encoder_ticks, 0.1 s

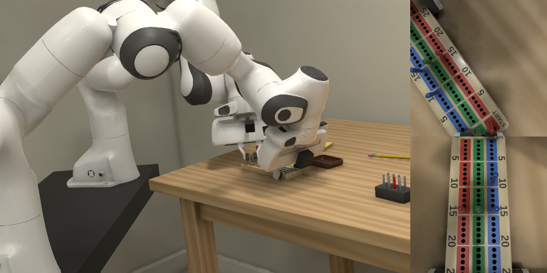R joints 5 52 34 90 -2 50 -105, 600 57 15, -30 31 -90, 71 70 1, 55. L joints -48 35 58 144 -42 15 -37, 500 165 34, 5 -34 -94, -99 -16 0, 12. Camera 678 -1610 501, -16 96 -22, 98 14 -11
2108,2642,2430,3071,2031,2619,858,55,1497,2447,2713,3686,1573,2217,1629,12

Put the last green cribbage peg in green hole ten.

2108,2650,2428,3076,2030,2610,855,45,1501,2447,2708,3685,1571,2215,1630,12
